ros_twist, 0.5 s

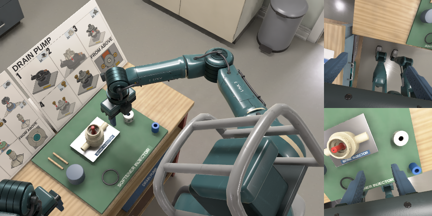R 504 -192 147, 0 0 -100, -12 -99 0, 50. L 383 228 322, -1 0 -100, 0 -100 0, 110. Base. Camera 59 265 1208, 28 -46 -84, -80 -59 5

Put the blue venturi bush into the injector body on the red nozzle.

right_twist: {linear: {x: -0.135, y: -0.155, z: -0.096}, angular: {x: 0.00, y: 0.00, z: 0.00}}
right_gripper: {position: 0.050}
left_twist: {linear: {x: 0.000, y: 0.000, z: 0.000}, angular: {x: 0.00, y: 0.00, z: 0.00}}
left_gripper: {position: 0.110}
cmd_vel: {linear: {x: 0.000, y: 0.000}, angular: {z: 0.000}}
